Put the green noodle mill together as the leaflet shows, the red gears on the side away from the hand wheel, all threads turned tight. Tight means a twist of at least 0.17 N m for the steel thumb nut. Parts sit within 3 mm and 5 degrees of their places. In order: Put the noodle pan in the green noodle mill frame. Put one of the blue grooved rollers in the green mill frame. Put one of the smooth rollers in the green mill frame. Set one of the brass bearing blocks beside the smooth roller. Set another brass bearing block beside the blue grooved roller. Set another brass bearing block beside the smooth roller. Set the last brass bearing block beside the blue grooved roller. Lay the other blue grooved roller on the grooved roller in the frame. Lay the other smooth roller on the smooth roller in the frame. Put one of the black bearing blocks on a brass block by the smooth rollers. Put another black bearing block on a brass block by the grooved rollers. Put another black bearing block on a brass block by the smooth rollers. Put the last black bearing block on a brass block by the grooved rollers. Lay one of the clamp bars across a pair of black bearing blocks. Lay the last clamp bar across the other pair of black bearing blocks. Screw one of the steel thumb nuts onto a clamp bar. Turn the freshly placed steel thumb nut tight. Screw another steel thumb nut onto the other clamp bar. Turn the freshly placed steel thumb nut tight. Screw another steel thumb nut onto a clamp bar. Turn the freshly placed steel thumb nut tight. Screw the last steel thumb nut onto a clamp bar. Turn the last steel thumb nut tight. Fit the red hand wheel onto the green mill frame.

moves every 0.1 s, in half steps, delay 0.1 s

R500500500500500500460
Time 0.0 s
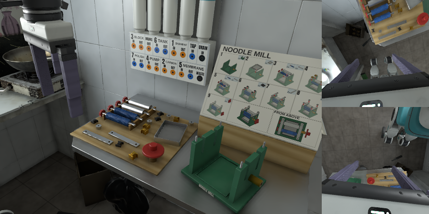C528 R449557364500600500428500569128e437502291 L403566449500600500572500430128e332511470

R500500500500500500460 L491500504
R500500500500500500460 L475500511
R500500500500500500460 L446500521
R500500500500500500460 L414500531
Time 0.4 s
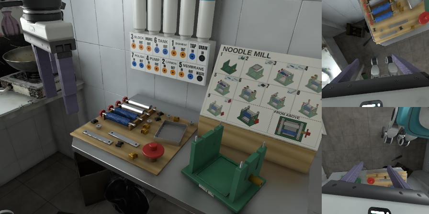C528 R449557364500600500428500569073e437502291 L397566451500600500572500430128e326512473

R498500500500500500460 L386498535e391512534
R498500500500500500473 L371498532e376516527
L369500521e378524517
L376500515e388530509
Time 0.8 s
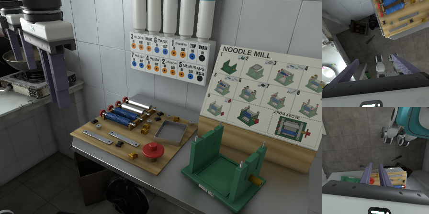C528 R449557364500600501428500569026e437503291 L370566458501600500572499431128e300516479

L402498508e414526502
L436500503
L467500501
R502500500
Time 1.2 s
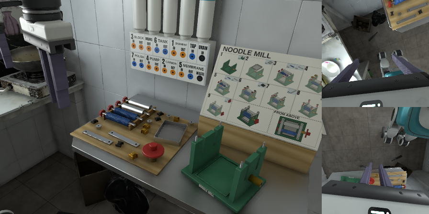C528 R449557364500600501428500569026e437502290 L355566459501600500572499430128e285521479

hold
L500500500
hold
R500496500 L500496500
R500484500e500482500 L500484500e500482500
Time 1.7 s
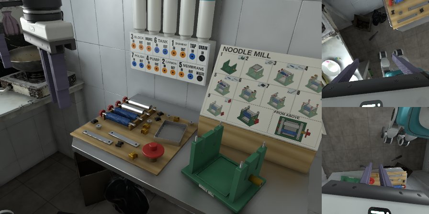C528 R449557364500600500428500569026e437502291 L354566459500600500572500430128e286521479

R500466500e500464500 L500466500e500464500
R500454500e500456502 L500454500e500454498
R500448500e497456504 L500448500e502454498
R500454500e498458502 L500454500e502458498
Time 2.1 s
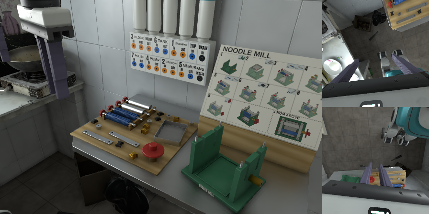C528 R449550364500600500428500569026e436496291 L355559459500600500572500430128e286514479

R500460500e500460500 L500460500e502460500
R500462500e502460500 L500462500e502460500
R500460500e500458500 L500460500e500458500
R500462500e500460500 L500462500e500460500
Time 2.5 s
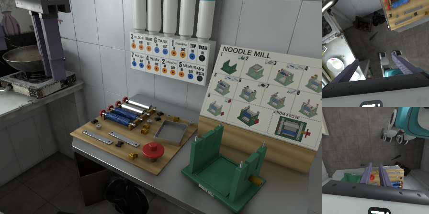C528 R449539364500600500428500569026e436484291 L355548459500600500572500430128e286502479

R500470500e502464498 L500470500e500464502
R500486500e504478499 L500486500e498478502
hold
hold
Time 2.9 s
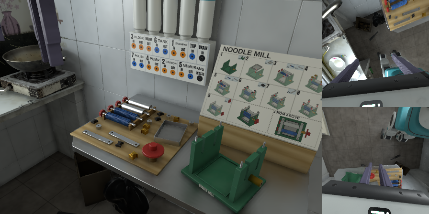C528 R449534364500600501428500569026e437479291 L355542459500600500572500430128e286497479

hold
hold
hold
B504500494
B512500480
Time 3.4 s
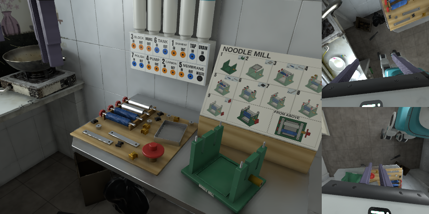C528 R449534364500600500428500569026e437479291 L355543459500600500572500430128e286497479

B522499465
L506502501 B531499451
R504502499 B538498441
B542498434
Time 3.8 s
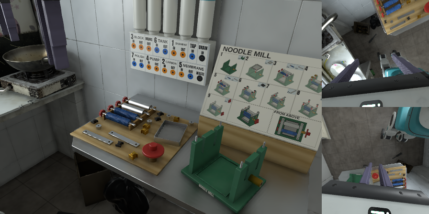C528 R455534359500600501435500576026e436479287 L371543463500600500565500424128e304497490

B543497432
B541497434
L500498498 B538498440
B532498449
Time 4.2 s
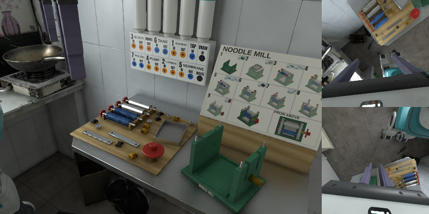C528 R467534347500600501452500588026e433479280 L406543466500600500547500412128e346497506

B524499461
B514500476
R496498501 B505500492
R495498503 L493500503 B501500507
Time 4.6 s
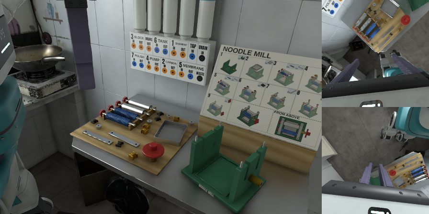C528 R473534339500600501464499593026e431479277 L428543464500600500536500407128e373497511

B501500520
B504500531
R504500503 B506500542
B508500552
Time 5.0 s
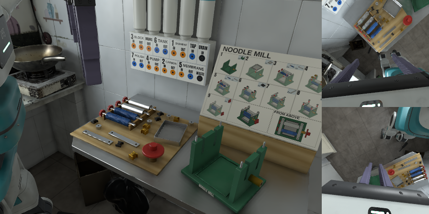C528 R476534347500600500457500590026e441479284 L422543469500600500542500409128e363498512

B509500560
R500500502 L498500502 B509501566
B509501571
B510501574
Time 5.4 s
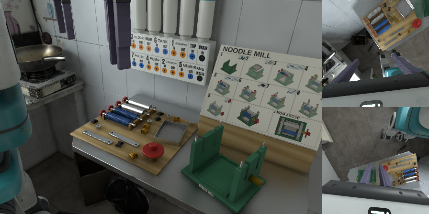C528 R484534366500600500443500582026e458479297 L410543478500600500557500418128e346498510

B510501575
B510500573
B509500569
B509501564
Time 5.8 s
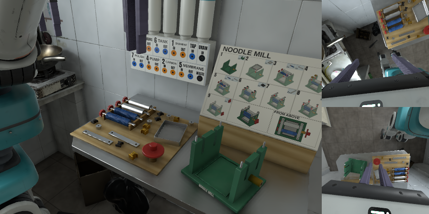C528 R488534395500600500426500567026e479479321 L390543486500600500574500433128e321498503

B508501557
B506500548
R500500498 B505500538
L502498498 B503500526
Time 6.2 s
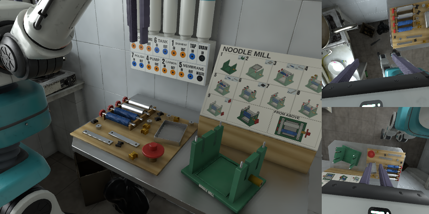C528 R487534419500600500414500551026e492479346 L373543490500600500586500449128e300498492

B502500514
R500500498 L502500500
hold
hold
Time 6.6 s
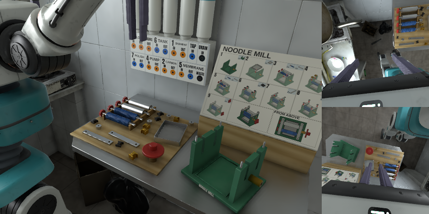C528 R486534424500600500412500548026e494479350 L370543490500600500588500452128e298498491

hold
R500500500
hold
hold
R502490500500502500500
